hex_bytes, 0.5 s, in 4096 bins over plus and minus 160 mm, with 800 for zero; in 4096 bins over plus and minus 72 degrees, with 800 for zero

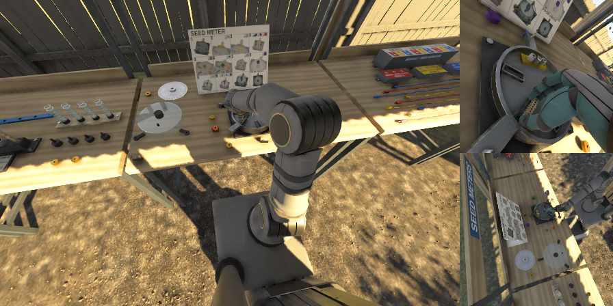R 66 535 525, 1 100 1, 55 -2 84, 29, tips 12 16 105, 19 54 104, 5 62 106. Base. Head -10 58. Camera 586, 0 85 53, 100 0 0

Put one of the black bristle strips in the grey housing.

8008008008008008007B380975880D80287F80E8008AD815800800800800800
